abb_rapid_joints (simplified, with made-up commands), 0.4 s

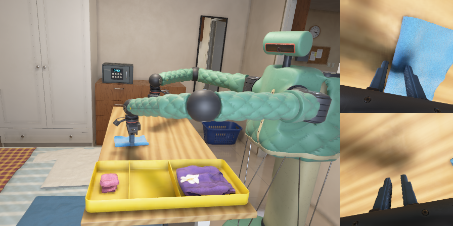R joints 94 65 -94 114 -89 88 -116, 700 -369 121, 0 0 -100, 27 96 0, 19. L joints 94 17 -106 83 100 -69 -109, 845 -86 24, -2 -12 -99, 13 -98 12, 32. Torso joints 624. Base. Camera 862 1107 546, -17 -95 -28, -98 16 7
T_ROB_R: MoveAbsJ [93.8,65.0,-94.2,113.9,-89.1,88.5,-115.8], v10, fine, tool0;
T_ROB_R: g_MoveTo 18.7;
T_ROB_L: MoveAbsJ [94.0,16.8,-106.3,82.7,99.6,-69.3,-109.0], v10, fine, tool0;
T_ROB_L: g_MoveTo 32.0;
Set_torso [624.4];
Set_base [0.0,0.0,0.0];

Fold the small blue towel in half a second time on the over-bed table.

T_ROB_L: MoveAbsJ [93.3,16.6,-106.4,82.4,99.2,-69.0,-109.1], v30, fine, tool0;
